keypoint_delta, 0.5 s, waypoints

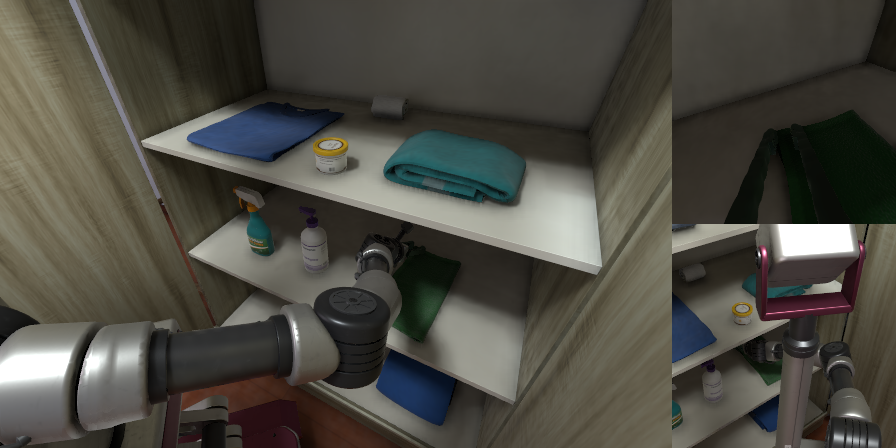R 214 660 733, 55 53 64, 77 -1 -64, 20. Camera 693, -2 61 79, 100 4 0

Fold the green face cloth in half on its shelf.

R466485510489500509511500491
